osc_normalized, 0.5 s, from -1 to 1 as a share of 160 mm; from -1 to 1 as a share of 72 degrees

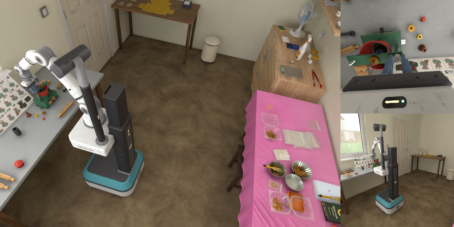R 606 -78 182, 0 0 -100, 0 100 0, 19. Base. Camera -667 831 1441, 12 -63 -77, -96 -27 7

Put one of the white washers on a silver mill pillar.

[0.000, -0.003, -0.003, 0.000, 0.000, 0.000, 0.31, 0.000, 0.000, 0.000]
